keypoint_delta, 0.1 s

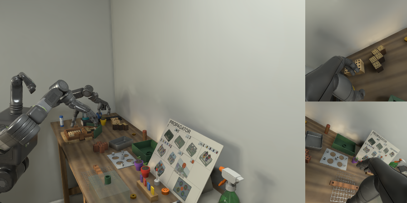R -359 449 1292, 0 100 0, 98 0 18, 96, tips 15 -12 123, 21 106 124, 4 106 125, -13 107 122, -28 104 102. L -379 597 1945, 7 99 -10, -80 -1 -60, 46, tips 15 -16 124, 24 -77 125, 6 -77 125, -10 -40 66, -22 -39 59. Base. Camera 713, 0 25 97, 100 1 0

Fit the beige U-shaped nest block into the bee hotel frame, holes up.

R500500500t500500500 L514502531534499492489499519t500499500i500502500m500501500r500500499l500500500 B500500500
